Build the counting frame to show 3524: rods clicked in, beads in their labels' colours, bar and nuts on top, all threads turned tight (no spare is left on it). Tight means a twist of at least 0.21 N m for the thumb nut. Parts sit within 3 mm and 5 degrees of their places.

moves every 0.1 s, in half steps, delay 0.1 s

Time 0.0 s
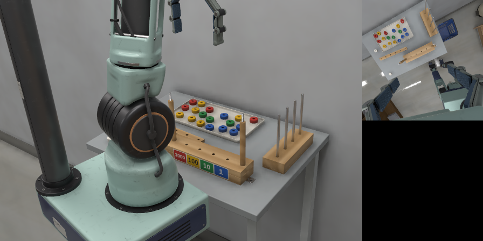C529 R502593520500600500566500425138e485506436

hold
B500501500
B501505500
B502510500
B502515500
B503519500
B504523501
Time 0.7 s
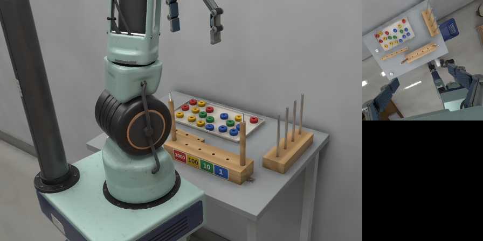C529 R500593524500600501566500425138e481506441

B505527501
B505530500
B505533500
B506535501
B506536501
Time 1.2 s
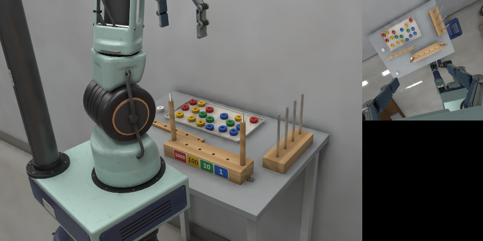C529 R491593538500600501566500425138e472506455

B506536500
B506537500
B506536501
B506535501
B505533500
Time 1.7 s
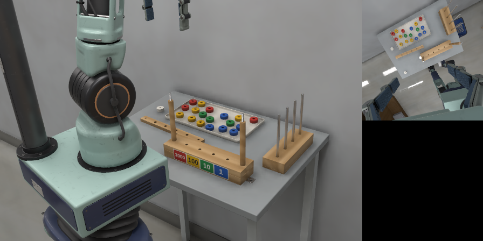C529 R480593556500600500566500425138e462506472

B505531500
B505527500
B504524501
B503520501
B502515500
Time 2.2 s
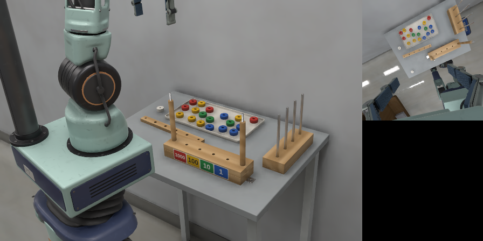C529 R472593569500600500566500425138e454506485

B502510500
B501506500
hold
hold
hold
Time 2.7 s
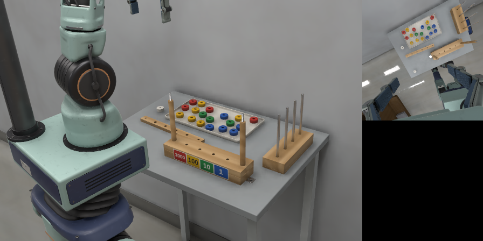C529 R469593572500600500566500425138e452506487

hold
hold
R504502500500502500500
R534508500501514502500
R588524496502536504500
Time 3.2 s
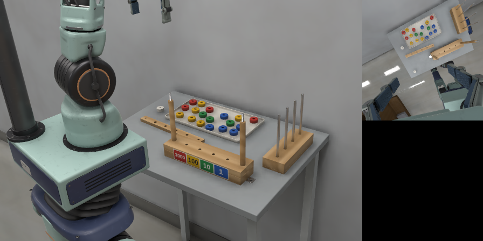C529 R472594572500600501563501422138e453507488

R653544484504560503500
R705564458504582503500e582522506
R732580420502596504500e600528496
R738594381501602502500e601534484
R719600350499600498500e594538472
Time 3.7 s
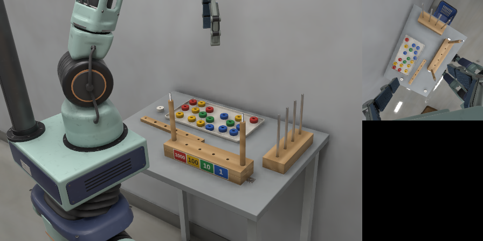C529 R526612555497600503490503400138e476513488

R679596338495590496500e581536465
R632580354495572496500e562530467
R580554396495548496500e537520476
R536526444496524497500
R509506484498506496500
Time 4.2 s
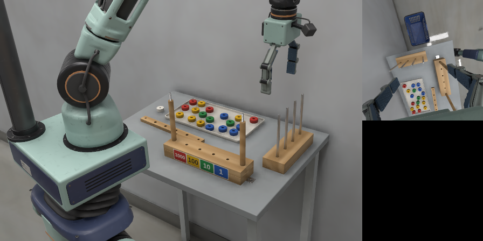C529 R557630523498600500438499422138e492521481

hold
hold
R499508503499500498475
R499520503500500500460
R498538501500500500460
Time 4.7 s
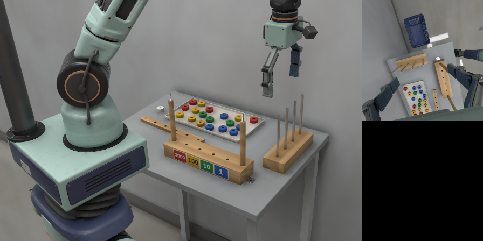C529 R557632523500600500438500422132e492521481

R500548500500500500460
R500540500500498500460
R502526499499498498460
R500512500499500498460
R498504501502500499460
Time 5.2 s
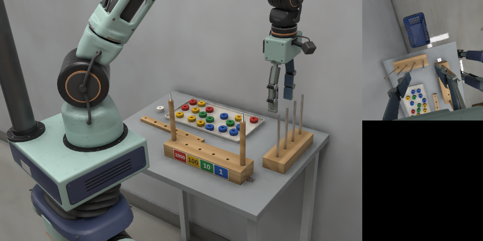C529 R557641523500600499438500421063e495524483

R500500500502500499463
R500498500500500500500
hold
hold
hold
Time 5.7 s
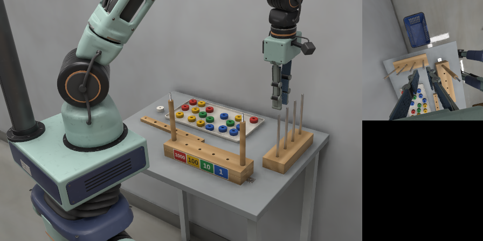C529 R557641523501600500438500421026e495524483

R500512500
R499526498
R499542498
R501550497
R499544498
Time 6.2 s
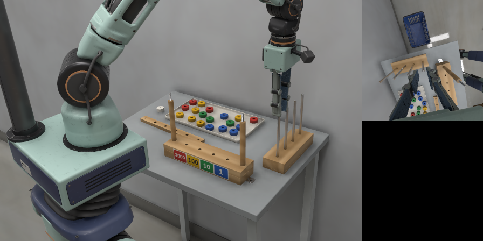C529 R557649523500600500438500421026e498527484

R499530498
R499514498
hold
hold
R500500500500500500474
R500500500
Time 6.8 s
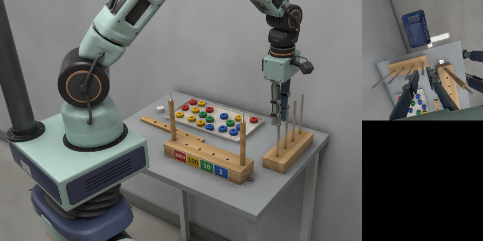C529 R557654522500600500438500421026e500528484

hold
hold
hold
hold
hold
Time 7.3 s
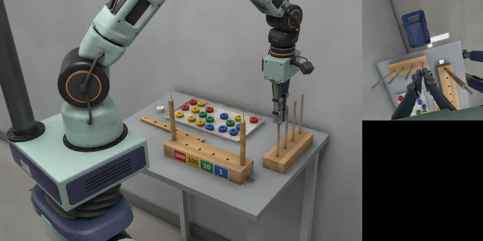C529 R557654522500600500438500421007e500528484

hold
R500486500
R500468500
R500442500e476478486
R498422501e468472483
R486424503
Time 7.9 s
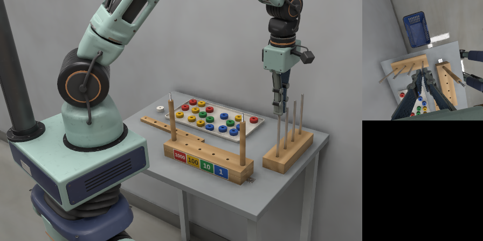C529 R557642522501600500438500421007e495524482

R467442506
R437470509
R407490509
R393498499
R392500485
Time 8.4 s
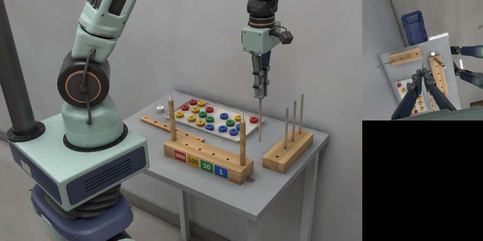C529 R538634524501600500438501421007e479514481

R406508478
R426518481
R455526488
R481526494
R497516499
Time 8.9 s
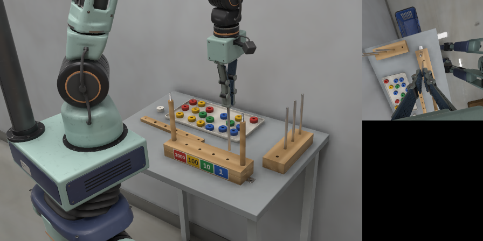C529 R521639520501600500438500421007e469510480

R502506499
hold
R500500500
hold
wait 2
R500502500
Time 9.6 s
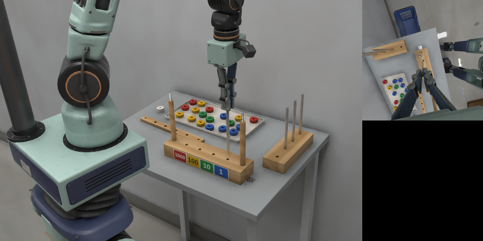C529 R521639520500600500438500421007e470510480

R499506498
R498510496
R498512496500502500500
R498512496
R499510498
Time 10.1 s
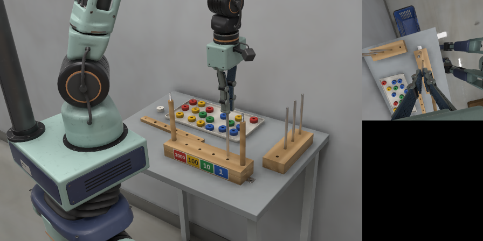C529 R520642519500600500438500422007e471510481

R498510501
R498510501
R500512500
R500512500
R500512500
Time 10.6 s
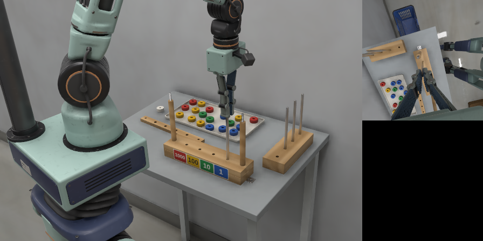C529 R520645519500600500438500422007e474511481

R500510500
R500510500
R500510500
R500512500
R500512500e513506495
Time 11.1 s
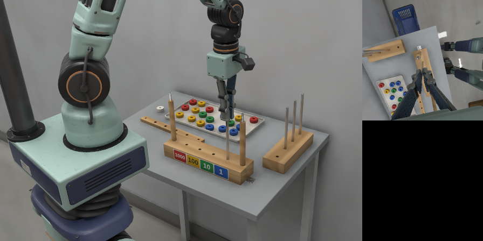C529 R520648519500600500438500422007e476512482

R500512500e513506495
R500510500e510504501
R500510500
R500512500
R500510500
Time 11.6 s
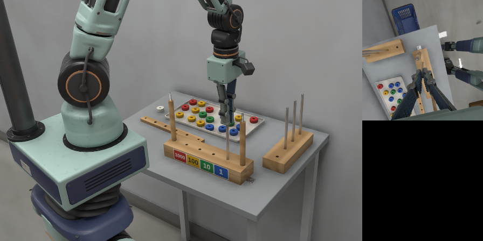C529 R520651519500600500438500422007e479514482

hold
R500500500
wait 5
R500500500500500500510
hold
hold
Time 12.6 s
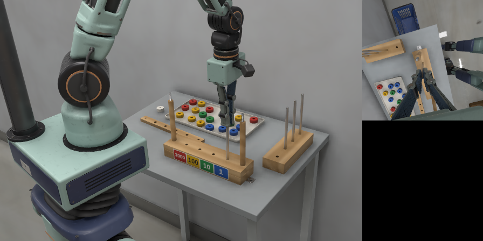C529 R520652519500600500438500422012e479514482

hold
R500498500
R500490500
R500480500
R500466500
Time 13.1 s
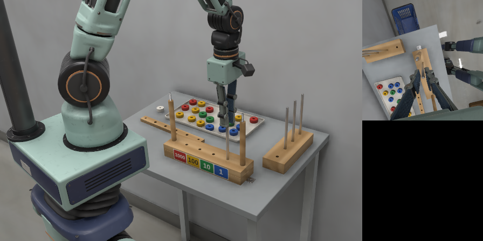C529 R520650519500600500438500422017e477513482

R500454500
R500458500
R500472500
R500488500
hold
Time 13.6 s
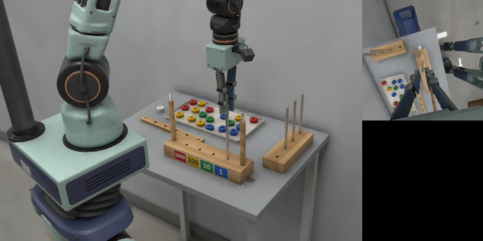C529 R520641519501600500438500422017e470510480

R500500500
R500500500500500500483
hold
hold
hold
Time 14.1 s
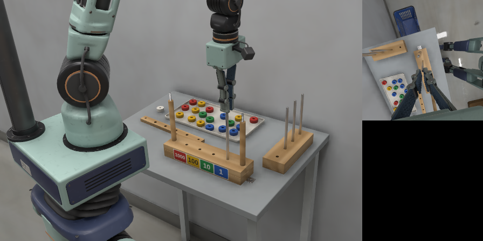C529 R520640519500600500438500422000e470510480

hold
hold
R500502500
R500508500
R500512500
R500516500
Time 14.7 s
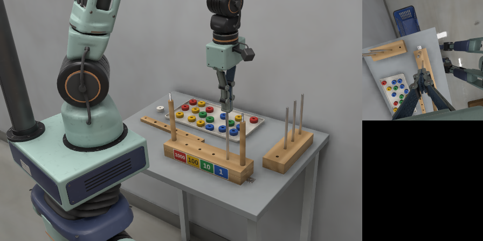C529 R520642519500600500438500422000e472510480

R500516500
R500514500
R500514500
hold
R500514500
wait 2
R500504500
R500490500
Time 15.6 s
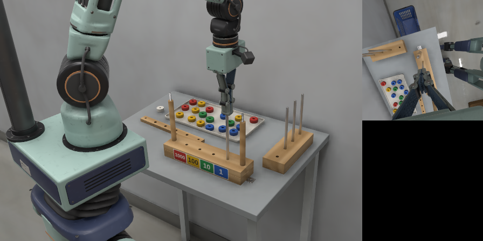C529 R520643519501600500438500422000e472511481

R503464501
R508442502500500500507
R530454509
R556474515500500500511
R578494522
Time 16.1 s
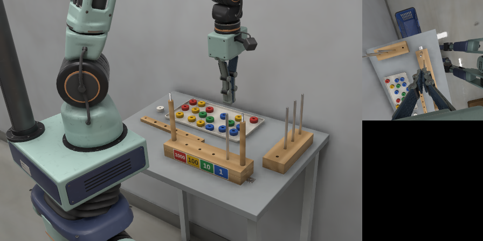C529 R525633521501600500438501422006e470510480

R589502527501500502507e577534508
R596506530e583540510
R597506527500500500507e576542514
R595504528e569546518
R589508527501500497504e562548519
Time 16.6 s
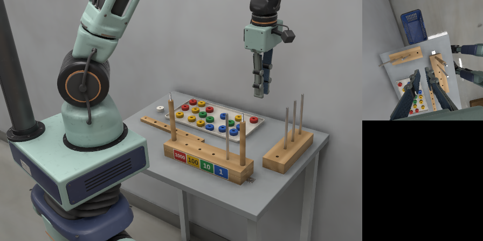C529 R550634528499600500438499422023e491521484

R575520521
R553532514
R525534509
R508526502
R500514500
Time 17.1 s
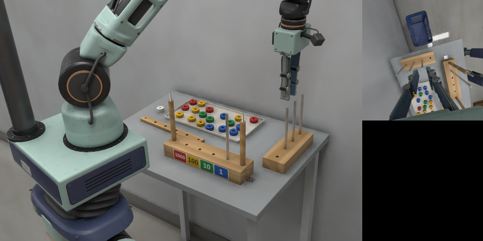C529 R565640532499600500438500422026e502530487

hold
hold
hold
hold
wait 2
R500510500
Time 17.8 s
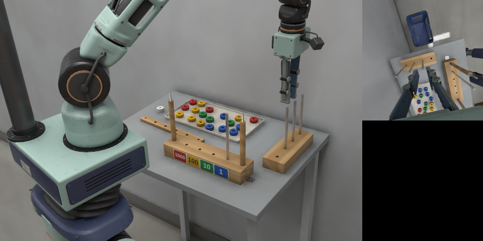C529 R564642532500600500438500422026e501530487

R500524500
R500542500
R500552500
R500546500
R500530500
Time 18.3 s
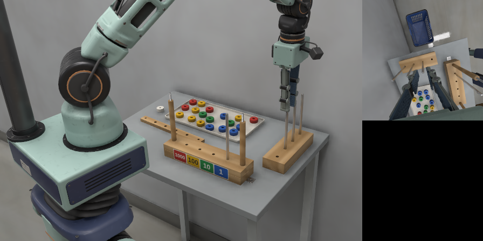C529 R565651532500600500438500422026e505534489

R499514498
hold
hold
R500498500500500500474
hold
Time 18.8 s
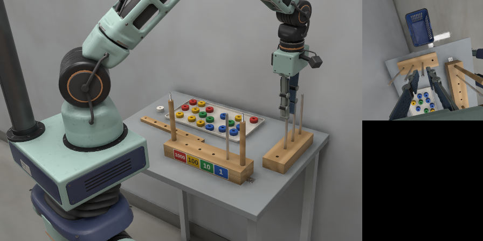C529 R564654532500600500438500422026e506535489

hold
hold
hold
hold
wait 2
R500490500
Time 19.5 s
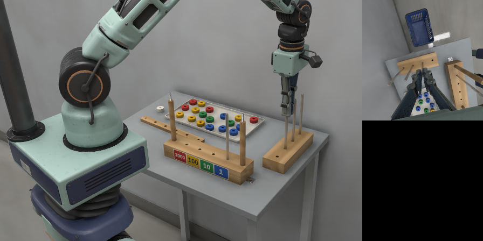C529 R564654532500600500438500422007e505535489

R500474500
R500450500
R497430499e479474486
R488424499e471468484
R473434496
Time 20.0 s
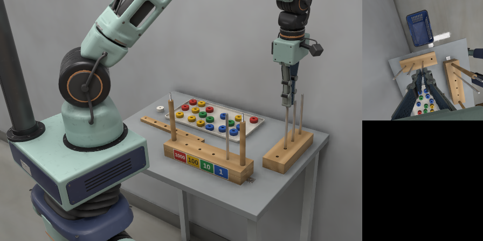C529 R564641532501600500438501422007e500528486

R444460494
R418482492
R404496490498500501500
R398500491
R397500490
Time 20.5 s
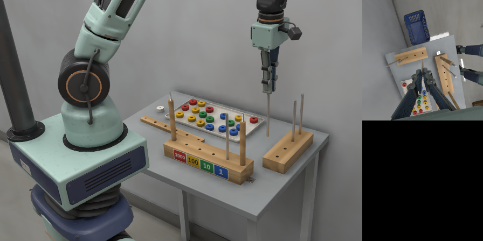C529 R545634530501600500438501422007e484516484

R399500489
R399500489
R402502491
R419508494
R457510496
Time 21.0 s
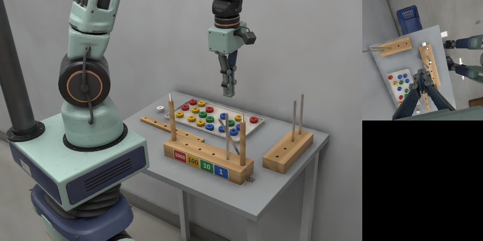C529 R517634528501600500438501422000e465508482

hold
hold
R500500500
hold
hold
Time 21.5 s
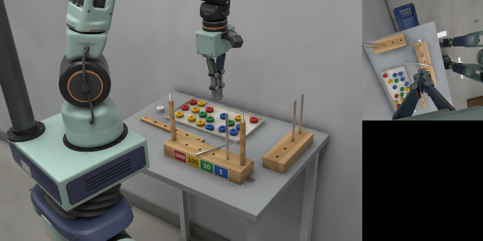C529 R514635527500600500438500422000e465508482

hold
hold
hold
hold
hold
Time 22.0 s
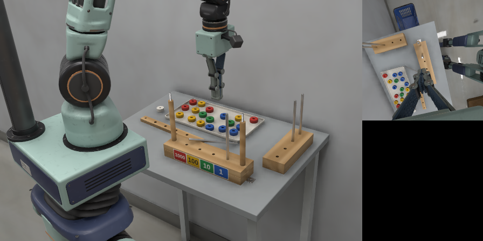C529 R514635527500600500438500422000e465508482

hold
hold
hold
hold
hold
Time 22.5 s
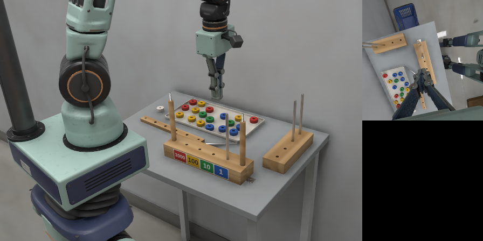C529 R514635527500600500438500422000e465508482

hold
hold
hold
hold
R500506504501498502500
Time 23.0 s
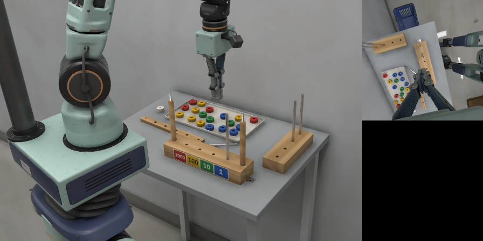C529 R514635527500600500438500422000e465508482

R501514511503494505510
R501524520505488513507
R501536527506484520508
R502544533508480523500
R501548536511478524505
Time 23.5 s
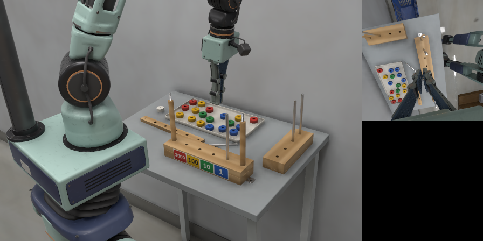C529 R514643533486599503448496415006e480514484

R499548537512478526500
R500548538512476526503
R502548538511476524500
R502550538511478524503
R500550538511478524500
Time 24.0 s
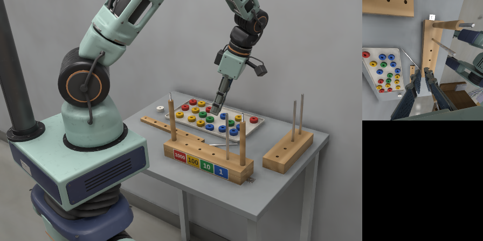C529 R515656543462592507469495405016e503532487

R500550538510476527504
R501548536510476527500e567598519
R502548533511478524500e556598520
R501544527510482519500e540586519
R500544521508486514500
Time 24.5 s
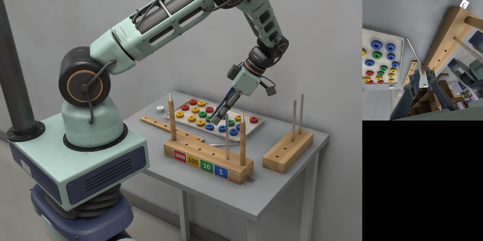C529 R515670553440580504492499400020e520558494

R500552513504492507500
R500558509501498502500
R500548504
R501532502
R500516500
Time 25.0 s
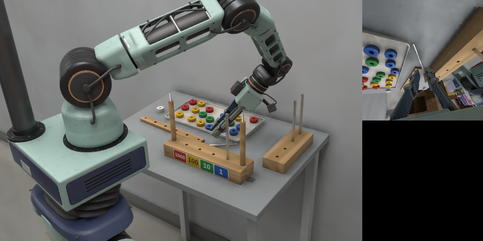C529 R515682555437578503495500400020e523570498

hold
R500500500500500500500
hold
hold
hold
hold
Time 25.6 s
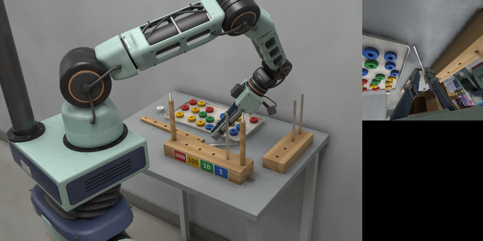C529 R515683555437578503495500400020e523570498

R500512500
R498524501
R498528501
R500524500
R500516500
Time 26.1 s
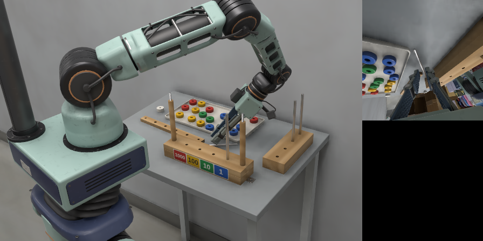C529 R515688555437578503495500400020e524574499

hold
hold
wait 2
R500504500
R500506500
R500508500
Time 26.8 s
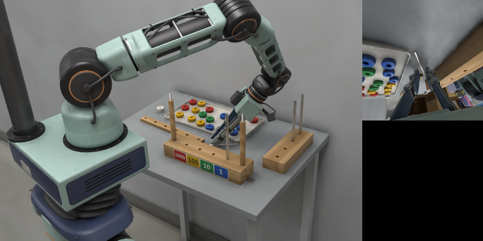C529 R515689555437578503495500400020e524575500

R500508500
R500508500
R500506500
R500506500
R500506500500500500503
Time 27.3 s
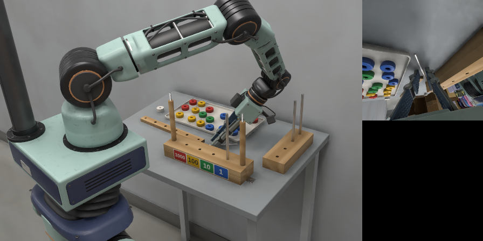C529 R515691555437578503495500400020e524576500

R500500500500500500503
R500500500500500500503
hold
hold
hold
